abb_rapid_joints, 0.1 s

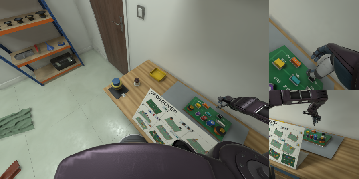R joints 68 95 -107 97 36 -35 85, 348 -552 148, 0 0 -100, 72 -69 0, 31, tips 12 18 104, 20 61 105, 5 61 105, -9 34 55, -18 33 49. Torso joints 786. Base. Camera 120 -4 694, 54 0 -84, 0 -100 0
MoveAbsJ [68.4,95.4,-107.0,97.4,36.4,-35.0,84.6], vmax, fine, tool0;
g_MoveTo 30.8;
Set_thumb [12.4,17.7,104.2];
Set_index [20.1,61.3,105.0];
Set_middle [5.3,61.0,104.8];
Set_ring [-8.6,34.3,55.0];
Set_little [-17.8,33.1,48.6];
Set_torso [786.3];
Set_base [0.0,0.0,0.0];

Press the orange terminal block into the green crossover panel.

MoveAbsJ [66.0,104.9,-102.0,102.8,44.9,-29.0,66.9], vmax, fine, tool0;
Set_thumb [12.8,17.0,104.2];
Set_index [20.1,61.2,105.0];
Set_middle [6.0,61.1,104.8];
Set_ring [-8.6,34.3,55.2];
Set_little [-17.9,33.1,49.0];
